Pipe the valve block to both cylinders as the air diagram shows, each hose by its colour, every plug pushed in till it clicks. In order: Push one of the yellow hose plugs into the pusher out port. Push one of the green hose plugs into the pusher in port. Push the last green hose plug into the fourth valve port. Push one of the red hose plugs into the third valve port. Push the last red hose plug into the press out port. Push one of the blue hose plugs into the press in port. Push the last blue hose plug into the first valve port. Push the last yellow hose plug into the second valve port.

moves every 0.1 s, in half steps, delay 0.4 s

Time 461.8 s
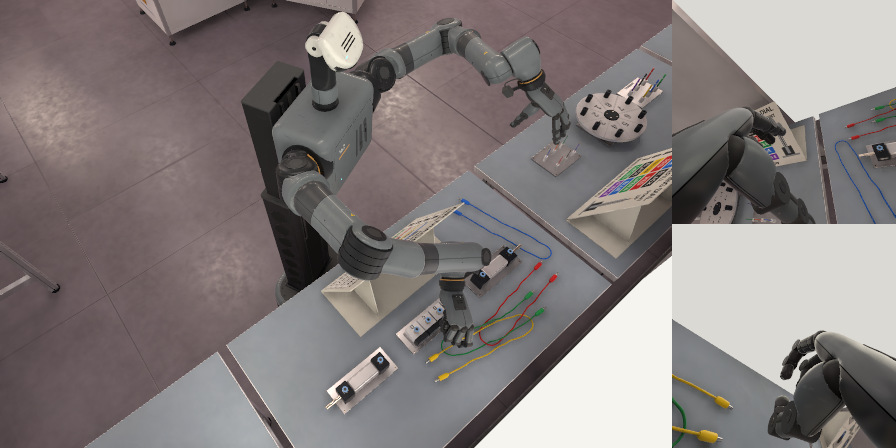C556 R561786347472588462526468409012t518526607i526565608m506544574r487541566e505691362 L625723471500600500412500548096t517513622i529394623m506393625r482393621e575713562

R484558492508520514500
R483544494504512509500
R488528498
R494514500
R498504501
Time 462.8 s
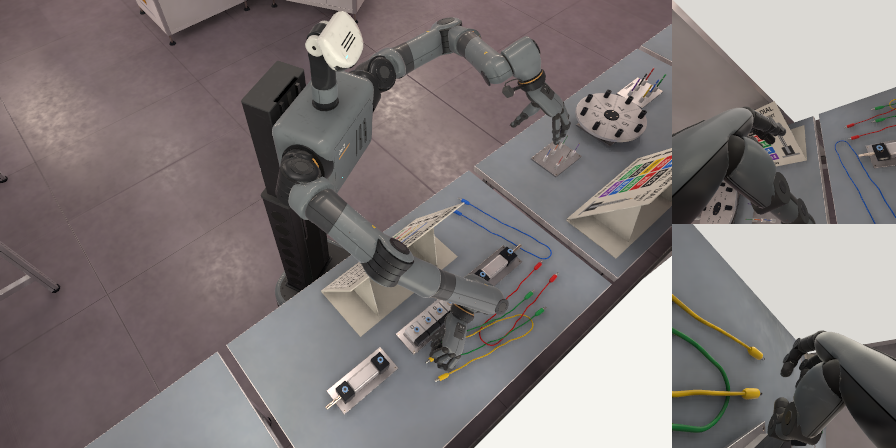C556 R555812346441580487496481402015t517525608i526568609m506544575r487541567e518718370 L625723471500600500412500548096t517513622i529394623m506393625r482393621e575713562

R493540499
R493538499
R496532500
R500522500
R501514502
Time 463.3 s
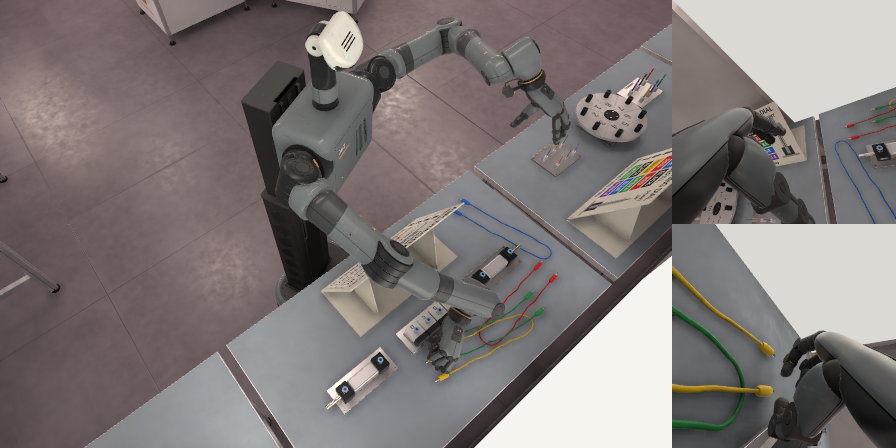C556 R554818345441580487496481402015t517525608i526568609m506544575r487541567e519722371 L625723471500600500412500548096t517513622i529394623m506393625r482393621e575713562

R498512501
R497512499500498500500t503499501
Rt504498501
Rt505498501
Rt504502501i500498501
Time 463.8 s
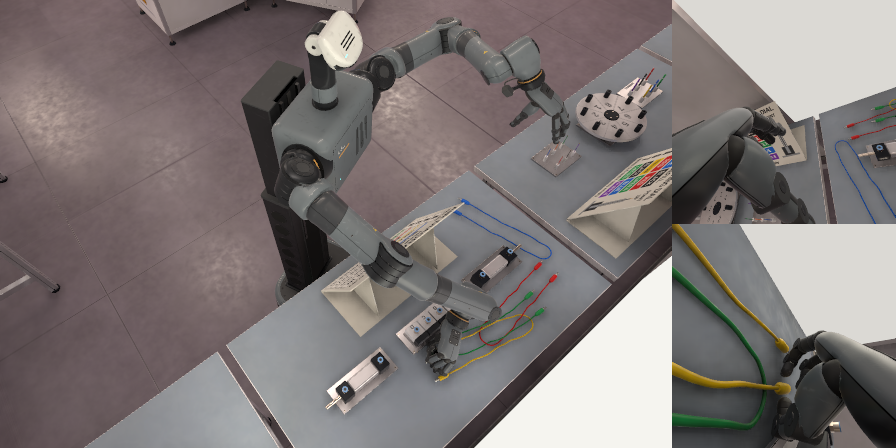C556 R554823345442580488496482402013t515526607i526568609m506544575r487541567e519727373 L625723472500600500412501548096t517513622i529394623m506393625r482393621e575712562

R496508500t503504501i500496501
R496506500
R497506499i499495500
R497506499t502503500i500494500
hold
Rt502498500i500494500
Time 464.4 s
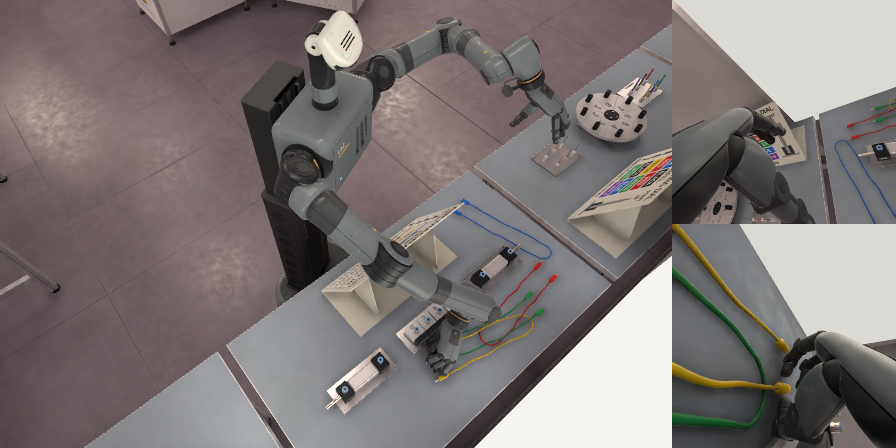C556 R554823345442581488496482402012t515526607i526567609m506544575r487541567e519726373 L625723472500600500412501548096t517513622i529394623m506393625r482393621e575713562

Ri499494500
Rt501497500
Ri500494500
hold
Ri500494500
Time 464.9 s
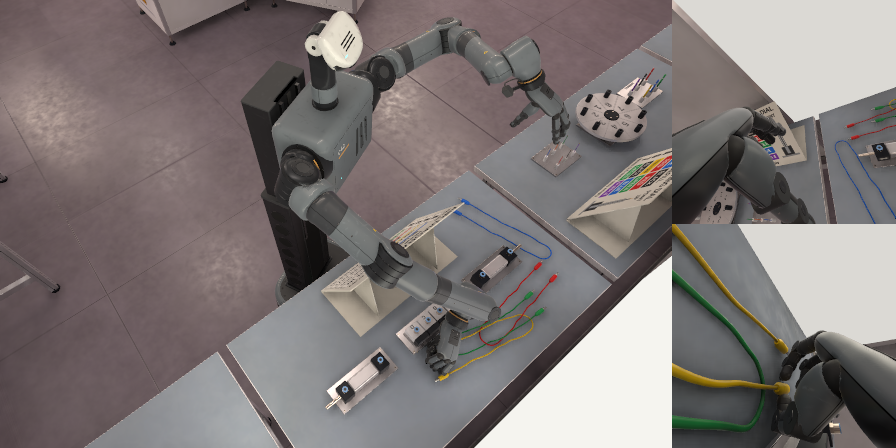C556 R554823345442580487496481402007t516529607i525562609m506544575r487541567e519726373 L625723471500600500412500548096t517513622i529394623m506393625r482393621e575713562

hold
Ri500494499
Ri499494499
Rt501502500i500497498
Rt501504499i500496497m500500497r500500497
R499502507
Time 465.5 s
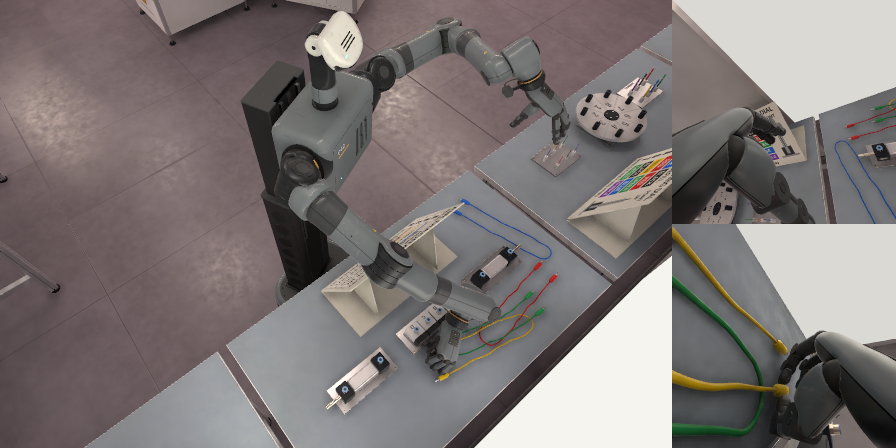C556 R553823344442580487496481402007t517527607i525557610m506544575r487541567e519726373 L625723471500600500412500548096t517513622i529394623m506393625r482393621e575713562

R499494503i500496499m500500497r500500497
R500486500m500500497r500500497
R500478500t500501500m500500497r500500497
R498476501i500498499m500500497
R497476499r500501499
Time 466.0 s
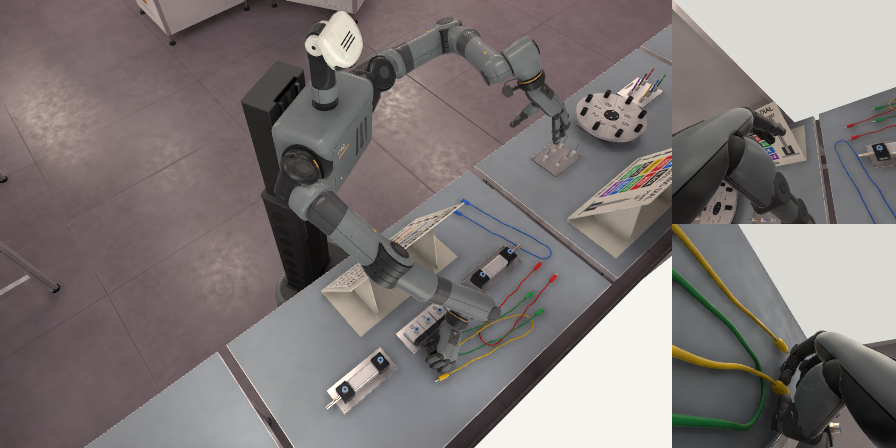C556 R553823345442580487496481402003t517530607i525554608m506544573r487541564e519726373 L625723472500600500412500548096t517513622i529394623m506393625r482393621e575713562

R500484500 L499500498
R499494498
hold
hold
R499480503500506496500i500496498m500500501
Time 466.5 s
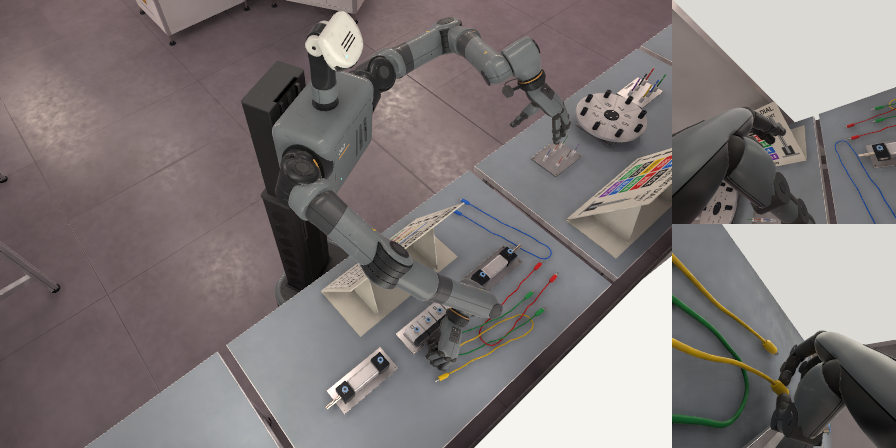C556 R553818345442580487497481402002t517530607i525554609m506544568r487541561e518722371 L625723471500600500412500548096t517513622i529394623m506393625r482393621e575713562

R498460505502512488500t500504499i499494497m500500499 L499500503
R491452506503520480500t501507497i500491495m500500498r500500498
R484454502502530473500t501510496i499489493m500500497
R478460500502538469500t502511495i499488491m500500497r500501497
R474466500502544467500t502512495i499486490m500501498
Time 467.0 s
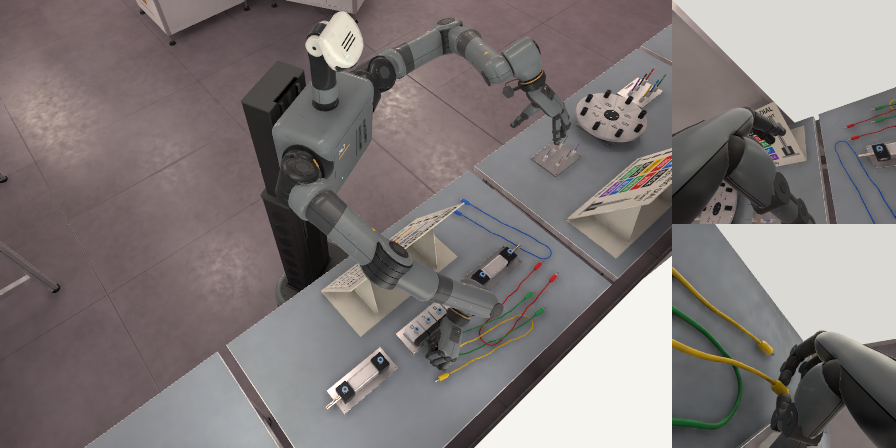C556 R553816345443581488495482402002t517530607i525554609m506544568r487542561e517720370 L625723471500600500412500548096t517513622i529394623m506393625r482393621e575713562

R474470500502546467500t503514494i499485489m500501498r500501498
R476474499501548470500t504515493i499483487
R476476499501550471500
R474480500502552473500t504517493i499482487
R476482499501552476500t504515494i499484489
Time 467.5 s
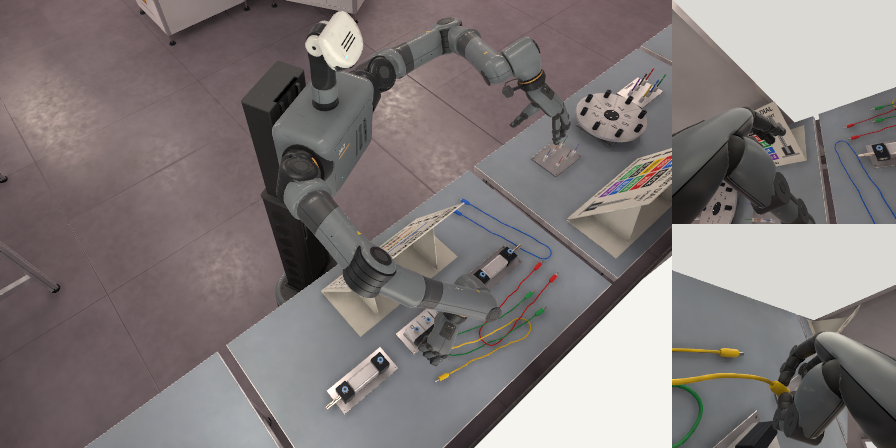C556 R549804346467594505458490410001t516532606i524553609m506545565r486543558e503707358 L625723471500600500412500548096t517513622i529394623m506393625r482393621e575713562

R476484499501552480500t504516494i499483488
R476486499501554482500t504515494i499484488
R478488498502556484500t504513495i499485490m500500499r500500499
R478488500501556487500t504510496i499488491
R478488500500556489500t503509497i499489492
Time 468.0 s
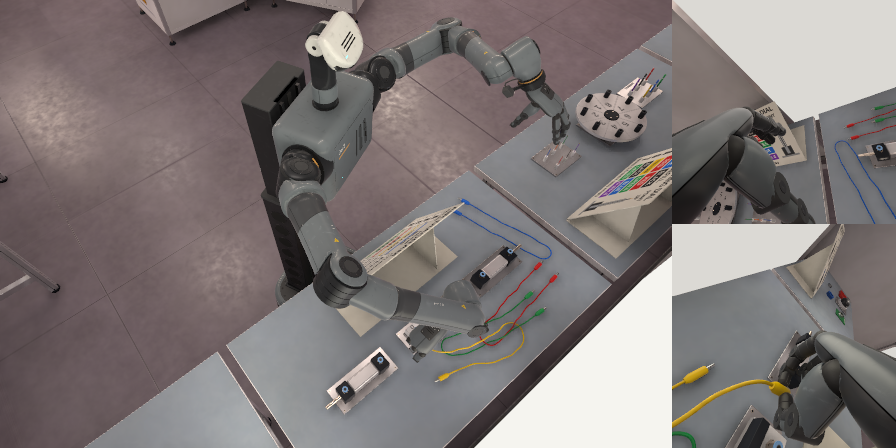C556 R544799347495599513424505435000t515532607i524552610m506545564r486543557e491704353 L625723471500600500412500548096t517513622i529394623m506393625r482393621e575713562

R480488499501556491500t503508497
R481490497502556495500
R482490499503556497500e473492498
R482492499504556499500
R484492498503556501500
